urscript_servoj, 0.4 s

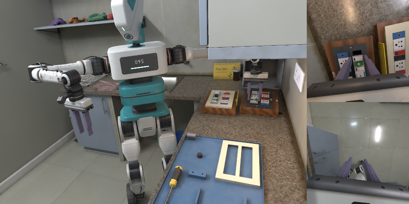R joints 106 63 -101 111 98 -91 -95, 420 -301 174, 0 0 -100, -61 -79 0, 46. L joints 104 122 -104 91 83 -88 115, 156 683 76, 1 0 -100, -56 -83 0, 49. Torso joints 382. Base. Camera 1340 -59 666, -92 8 -39, 14 98 -11
servoj([1.8475, 1.1042, -1.7566, 1.9412, 1.7108, -1.5828, -1.6627]) # right
rq_move(164) # right
servoj([1.8216, 2.1349, -1.8107, 1.5815, 1.4418, -1.5408, 2.0090]) # left
rq_move(158) # left
set_torso([0.382])
set_base([0.000, 0.000, 0.0000])

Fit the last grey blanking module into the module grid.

servoj([1.8467, 1.1036, -1.7571, 1.9405, 1.7102, -1.5818, -1.6630]) # right
servoj([1.8048, 2.1303, -1.6990, 1.7668, 1.4646, -1.6582, 1.8857]) # left
rq_move(148) # left
set_base([0.000, 0.000, -0.0002])
